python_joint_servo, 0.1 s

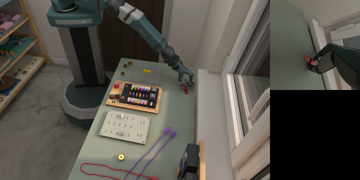R joints -61 89 39 8 -39, 451 677 716, 44 1 -90, -2 100 0, 7, tips 15 31 125, 16 62 126, 7 43 73. Torso joints 645. Base. Camera 1217 349 1533, -68 3 -73, 5 100 -1
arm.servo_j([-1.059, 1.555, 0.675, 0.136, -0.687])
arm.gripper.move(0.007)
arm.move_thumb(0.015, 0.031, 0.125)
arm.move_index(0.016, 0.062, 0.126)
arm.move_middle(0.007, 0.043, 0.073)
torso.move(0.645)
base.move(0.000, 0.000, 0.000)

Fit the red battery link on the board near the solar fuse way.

arm.servo_j([-1.059, 1.516, 0.718, 0.131, -0.687])
arm.gripper.move(0.000)
arm.move_thumb(0.016, 0.044, 0.121)
arm.move_index(0.018, 0.050, 0.122)
arm.move_middle(0.007, 0.043, 0.071)
